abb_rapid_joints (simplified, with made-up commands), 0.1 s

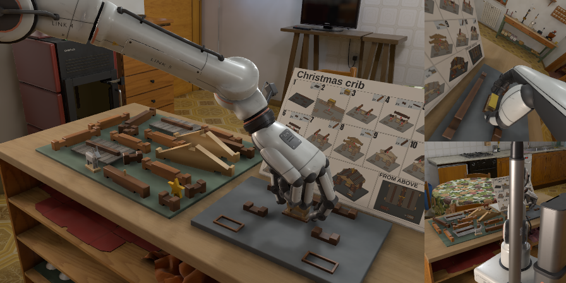R joints 54 49 67 -48 45 65, 487 -694 50, 16 -3 -99, -25 -97 -1, 59, tips 22 26 177, 33 107 178, 9 107 178, -14 57 94, -30 55 84. Torso joints 474. Base. Camera -260 -804 502, 85 35 -39, 39 -92 1
MoveAbsJ [54.2,48.7,66.9,-48.0,45.3,65.4], v10, fine, tool0;
g_MoveTo 59.2;
Set_thumb [21.5,26.3,177.2];
Set_index [33.4,106.5,178.4];
Set_middle [9.2,107.0,178.2];
Set_ring [-14.2,56.6,93.6];
Set_little [-30.1,55.5,84.3];
Set_torso [474.2];
Set_base [0.0,0.0,0.0];

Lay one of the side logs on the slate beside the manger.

MoveAbsJ [54.2,47.8,66.4,-47.4,46.6,63.7], v80, fine, tool0;
g_MoveTo 53.8;
Set_thumb [21.5,30.3,177.2];
Set_index [33.4,102.5,178.4];
Set_middle [9.2,104.0,178.1];
Set_ring [-14.2,56.7,93.8];
Set_little [-29.6,55.5,84.3];
